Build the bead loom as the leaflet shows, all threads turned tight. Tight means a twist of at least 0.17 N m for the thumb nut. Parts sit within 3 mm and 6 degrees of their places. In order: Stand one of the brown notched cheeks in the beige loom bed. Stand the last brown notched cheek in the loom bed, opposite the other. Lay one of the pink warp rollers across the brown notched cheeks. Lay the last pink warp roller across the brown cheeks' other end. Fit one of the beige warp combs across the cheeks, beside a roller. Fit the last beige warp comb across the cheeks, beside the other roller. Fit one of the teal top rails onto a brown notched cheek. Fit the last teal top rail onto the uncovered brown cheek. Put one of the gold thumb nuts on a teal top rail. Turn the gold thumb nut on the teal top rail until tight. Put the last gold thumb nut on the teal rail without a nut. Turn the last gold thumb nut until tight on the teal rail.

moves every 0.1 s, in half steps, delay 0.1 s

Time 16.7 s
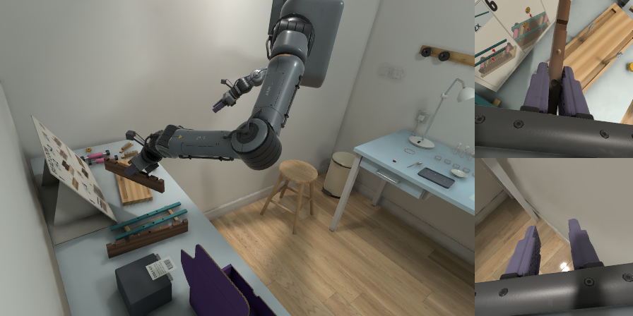C531 R482659641430571500500500600038e593569660 L419654469440574532547500588018e519579400

L456500561500536500500
L456502561500536500500
L456502561500536500500
L456502561500534500500
L456502561500534500500
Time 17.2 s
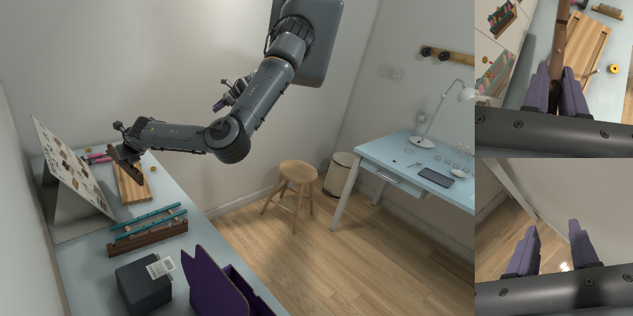C531 R482659641430571500500500600038e593569660 L406655486455574550574500567018e502585413

L459502558500534500500
L463504551500530500500
L476516532499520498500
L490526516500510500500
L499520502
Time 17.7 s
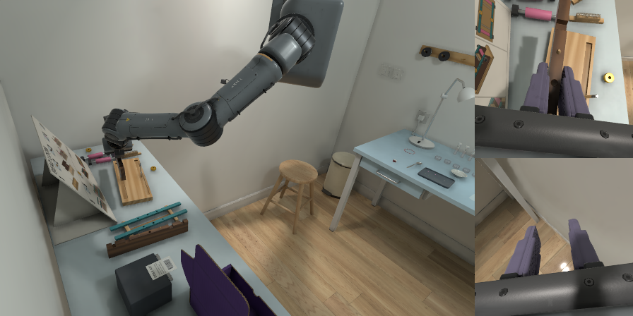C531 R482659641429571500500500600038e593569660 L396658499470574560589500545018e484584430

hold
hold
hold
L502508501498500501500
L505518503498502501500
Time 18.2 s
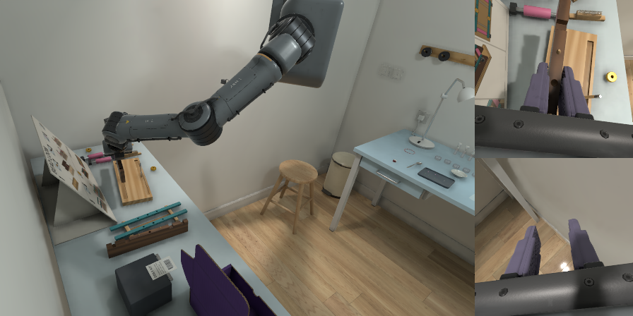C531 R482659641430571500500500600038e593569660 L396660499469574560589500545018e483584432

L505522503
L500522500
L499520498
L499516498
L500510500
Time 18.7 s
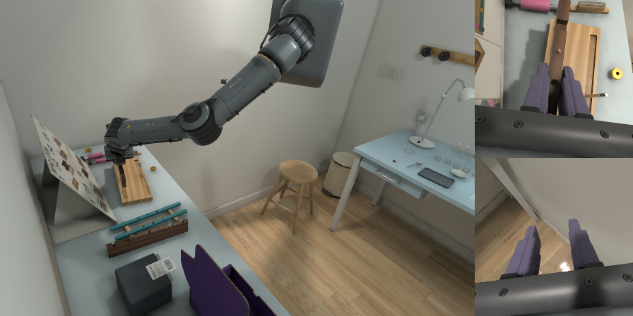C531 R482659641430571500500500600038e593569660 L397665500470574560590501544018e483586434

hold
hold
hold
L500512500
L500526500
L500534500
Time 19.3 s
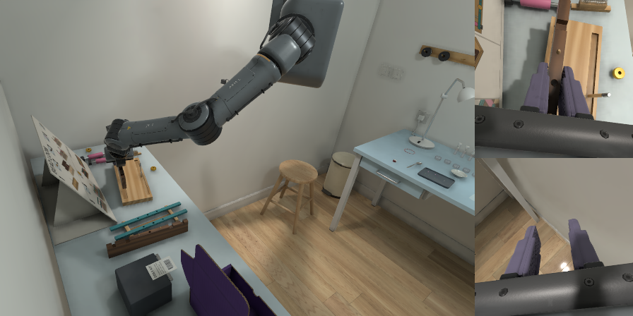C531 R482659641430571500500500600038e593569660 L397667500470574560590501544018e483586435

L500536500
L500530500
L500522500
L500514500
L499510498498498499500
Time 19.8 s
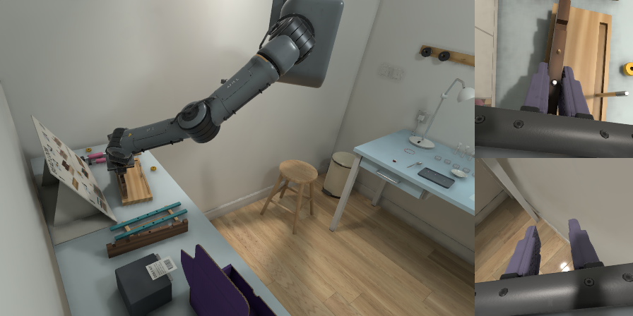C531 R482659641430571500500500600038e593569660 L397676500470574560590501544018e481588441

L498506499
L498502501
hold
L500502500500502500500
L501502502500504500500
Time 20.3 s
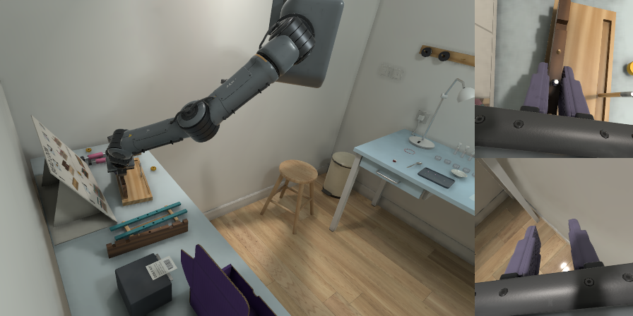C531 R482659641430571500500500600038e593569660 L397678500470575559590501545018e481588442

Le491490498
L500500500
L500502500
L500504500500498500500
L500506500
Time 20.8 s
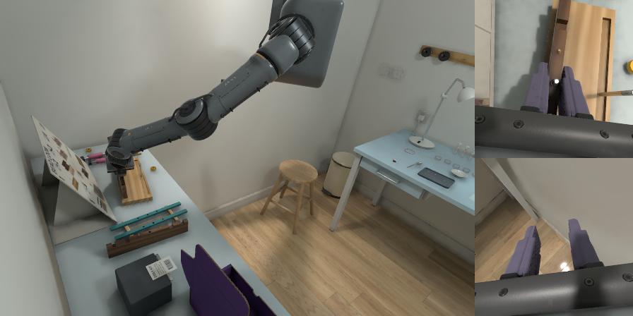C531 R482659641430571500500500600038e593569660 L397678500471575560590501543018e480586443

L500506500
L500504500502500501500
hold
hold
hold
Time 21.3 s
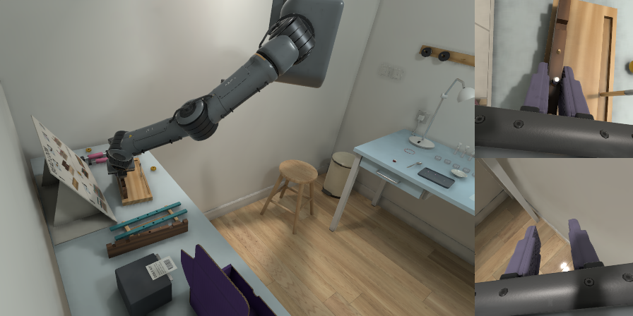C531 R482659641430571500500500600038e593569660 L397680500470574560590501544018e480587443

L500500500500500500512
hold
hold
hold
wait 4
L502480493
